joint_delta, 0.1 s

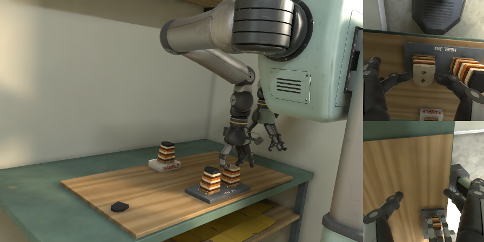R joints 103 69 -121 128 -73 -8 -33, 377 -334 139, 0 0 -100, -100 -1 0, 82, tips 0 -51 145, 23 96 135, 0 49 146, -23 101 130. L joints 88 -11 -111 99 -70 -6 110, 342 -118 90, 2 0 -100, -1 100 0, 43, tips 0 31 129, 23 -88 140, 0 -30 131, -23 -86 141. Torso joints 806. Base. Camera -311 822 444, 69 -70 -18, -70 -71 10

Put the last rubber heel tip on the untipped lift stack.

Rt500500500i500504496m500500500r500502498 L500500500499500500500501t500501500i500488491m500500500r500488492 B500500500
